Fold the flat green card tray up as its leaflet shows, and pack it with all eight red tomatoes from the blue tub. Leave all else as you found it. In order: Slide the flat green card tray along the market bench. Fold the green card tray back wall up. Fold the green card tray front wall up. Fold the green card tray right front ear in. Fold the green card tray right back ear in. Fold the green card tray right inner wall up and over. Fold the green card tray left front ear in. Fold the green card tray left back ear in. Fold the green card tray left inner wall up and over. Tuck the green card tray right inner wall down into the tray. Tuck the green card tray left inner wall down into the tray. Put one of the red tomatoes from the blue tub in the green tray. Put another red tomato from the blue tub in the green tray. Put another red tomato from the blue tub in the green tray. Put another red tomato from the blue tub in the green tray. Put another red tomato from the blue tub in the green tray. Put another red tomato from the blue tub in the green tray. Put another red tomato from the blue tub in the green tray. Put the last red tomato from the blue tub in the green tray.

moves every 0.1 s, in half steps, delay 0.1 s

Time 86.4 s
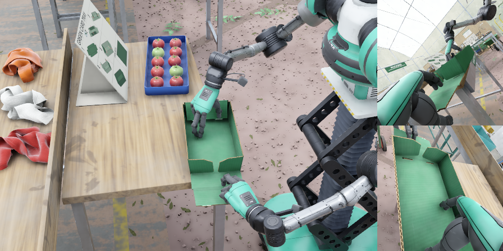C538 R514743566509599513436516425096t517494623i524605624m507606626r490540566l479539560e573707645 L526749487465573559537568437065t515493624i524413625m507413625r490460566l479461560e622711474

L496454501
Rm497501501 L494450502
Rt499499499 L491444513497500497500e516490483
L489438528495498495500e518490483
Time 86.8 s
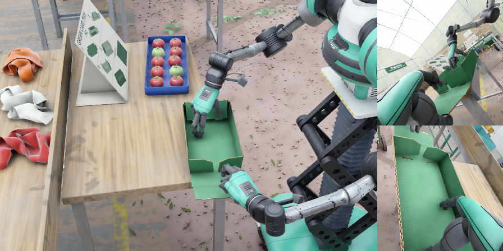C538 R514744566510599513436516425096t517494624i524605624m506606625r490540566l479539560e573707645 L526739488465573558537568437066t515494624i524413625m507413625r490460566l479461560e624711473

L484438543489494490500e518490483
Rt499499500 L477442554482490488500e512488482
L475450564475486484500e504482476
L475456571473484482500e493476473
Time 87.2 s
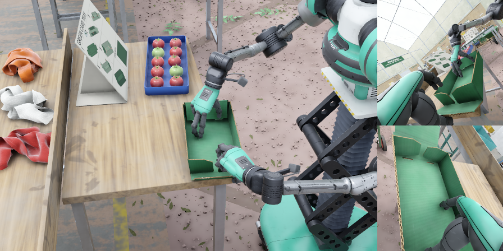C538 R514744566510599513436516425096t517494623i524605624m506607625r490540566l479539560e573707645 L523727497468581549545558432067t515495624i524413625m507413625r490460566l479461560e627709469

L478464576474486480500t500498500
L481470577474486480500
Rm497501502 L480482575474486478500t500496501
L481494571474486478500
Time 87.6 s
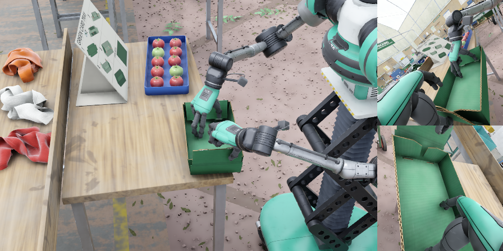C538 R514744566510599513436516425096t517494623i524605624m506606625r490540566l479539560e573707645 L520720512476593528559537428067t514495624i524413625m507413625r490460566l479461560e623704464

L482508565476486477500t501496501
L484518558478488479500
Rt499499500 L485526547483490484500t502496500
R501530510508502492500 L487534538489494488500
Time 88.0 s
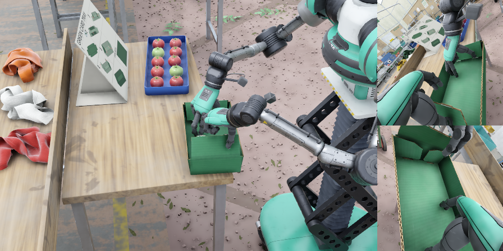C538 R514744566510599513436516425096t517494623i524605624m506606625r490540566l479539560e573707645 L518721524490599510569515429069t512497625i524413625m507413625r490460566l479461560e611702466

R499520511501502498500 L491542527494492493500t504493500
R497510511494502502500 L492548517497486497500t504492500
R494498510487502507500 L493552504500478500500t504492500
R493488506486502510500 L492550494502474499500t504494500
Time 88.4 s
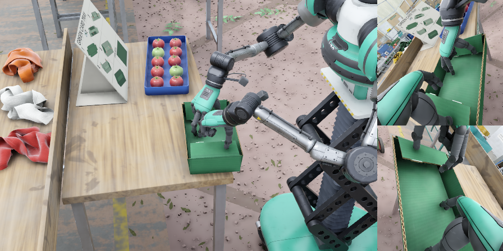C538 R514744567507599509435511425096t517494624i524605624m504608627r490540566l479539560e575707647 L516728528493600505575508434067t514495624i524413625m507413625r490460566l479461560e607703471

R494486502490502509500m501499499 L497548490502482499500t504491500
Rm503499499
Rt498498499 Lt505493501
Rm501500499
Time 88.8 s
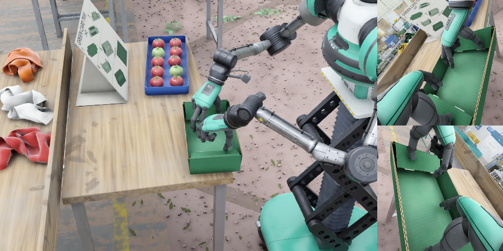C538 R513742567502600502433503426096t517494624i524605624m506607626r490540566l479539560e578708650 L516733527494600503581507442060t517488624i524413625m507413625r490460566l479461560e608705472

Rt497500500 Lt501501501
Lt499503501
Lt498504501
Lt497506500
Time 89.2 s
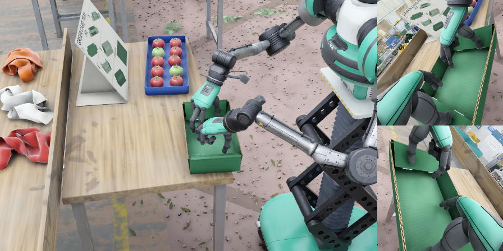C538 R513742567502600503433503425096t516495624i524605624m506607625r490540566l479539560e577708650 L515734527493600505581509442058t519486625i524413625m507413625r490460566l479461560e610706472

Rt498498499 Lt497508500
Lt496509499
L501502498t496509499
Lt495509499
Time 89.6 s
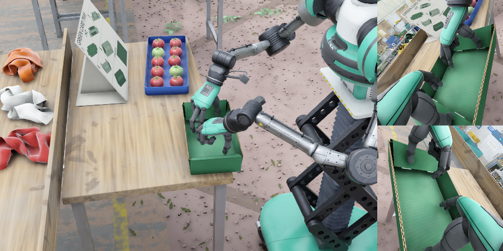C538 R512742567502600503433503426096t516495623i524605624m506607625r490540566l479539560e578708650 L515735527493600505581509442062t517490625i524413625m507413625r490460566l479461560e610706472

hold
Lt496507500
R500500500 Lt496506500
hold
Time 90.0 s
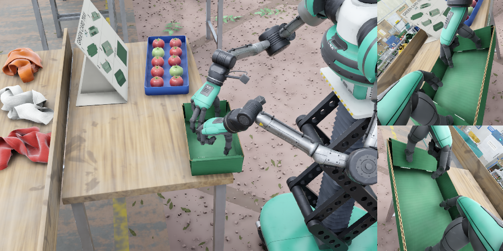C538 R512742567502600503433503426095t516496623i524605624m506607625r490540566l479539560e578708650 L515735527493600505581509442066t516494625i524413625m507413625r490460566l479461560e610706472

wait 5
Lt497503499
hold
hold
hold
R494500510t498510502i500495501m500495500 L493500506t497502499
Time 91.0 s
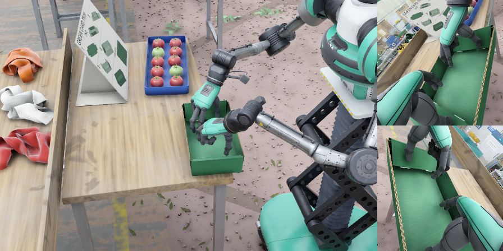C538 R512742567502600503433503425096t516495623i524605624m506607625r490540566l479539560e578708650 L515735527493600505581509442067t515495624i524413625m507413625r490460566l479461560e610706472

R487500522500498500500t498509501i500490501m500489500 L485500514
R479500532i500489500m500487500 L477500524500498500500t497501500
R474500536i500492499m500488500 L473500532500496500500
R469498541500506506500t498501499i500493499m500495500 L467502531499490504500t499499500
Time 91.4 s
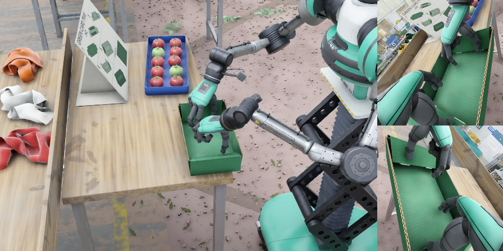C538 R510742571502600503434503425073t517506625i524593626m506594625r490540566l479539560e577707652 L512735530493600505582508443068t513496624i524413625m507413625r490460566l479461560e607707474

R466496546501512512500t498500500m500495500 L464506530499482511500t500499500
R467496548500516515500t498502500i500498500 L466510527497478513500t500499500
R467494548500518516500t497498500i500499500 L466508529497476513500t500499501
R466496546500520516500 L464508530495476512500
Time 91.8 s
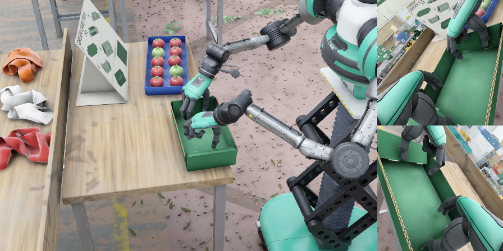C538 R502741581494600503427498431063t518510625i524588625m506588625r490540566l479539560e579706656 L505736536487599502588513454067t514495624i524413625m507413625r490460566l479461560e603709481

R466496546500518516500t496495499 L464510530495476512500
R470498543500518516500t496495499 L468512527494476510500t500499500
R471498541500518516500t495495499 L471512524494478510500
R477498533500520516500t495495500 L476512519494478510500m499500500
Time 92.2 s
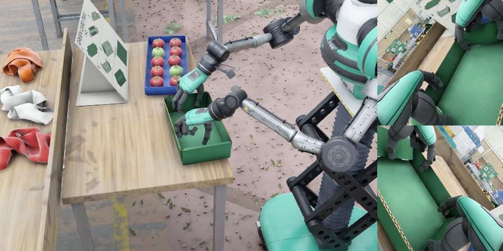C538 R495740590483598504419488442065t517508624i523587625m506588625r490540566l479539560e583706660 L498738542480598495594517469065t515493625i524413625m507413625r490460566l479461560e600712491

R484498527500518515500 L481512515494478508500
R493500514500510508500 L490508509495486505500t499502500
R498500507499504504500
hold
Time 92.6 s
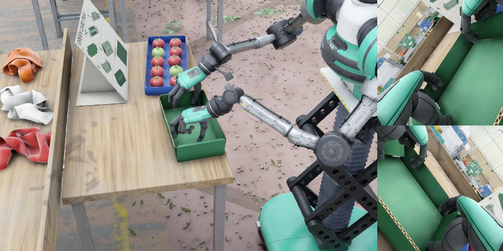C538 R492740594475597506415481451067t515506625i523587625m506588625r490540566l479539560e586707661 L494740545477597489596521480063t515492625i524413625m506414625r490460566l479461560e598713498

R500500500 Lt499503499
L503502495500498500500
L512502484499496498500
Rt496498499 L525504471499492498500t498504500m499498501
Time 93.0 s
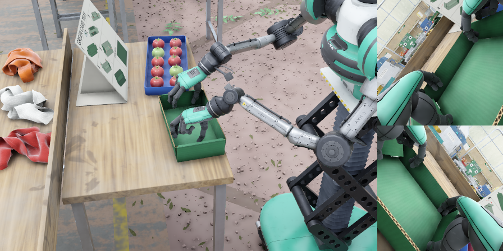C538 R492740594475597505415481451067t515505625i523587625m506588625r490540566l479539560e586708661 L495740545477597489596521481063t516492624i524413625m506414625r490460566l479461560e598713498

L537502468500490500500
Rt496498499 L538500472500490500500t495505500
L527500483t494505500m500499500
hold
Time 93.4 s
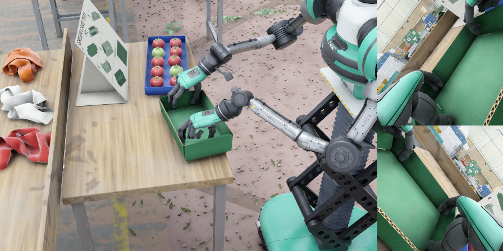C538 R492740594475597505415481451066t516507624i523587625m506588625r490540566l479539560e586708661 L502740539477597488597521487064t517492625i524413625m506413626r490460566l479461560e604716495

Rt495497500 L501500496t494505499
Rt494497500 Lt493506499m500499499
R500500500502494499500
R506502490505472495500t493497500 Lt492506499
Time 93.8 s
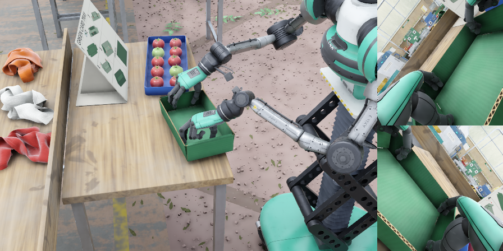C538 R492740594475597505415481451066t517507624i523587625m506588625r490540566l479539560e586708661 L502740539477597488597521487064t517492625i524413625m506413625r490460566l479461560e605716495

R511506479508450490500
R512508474511440487500 Lt492507499
R512508474514440482500 Lt492507499
R511512479522446474500
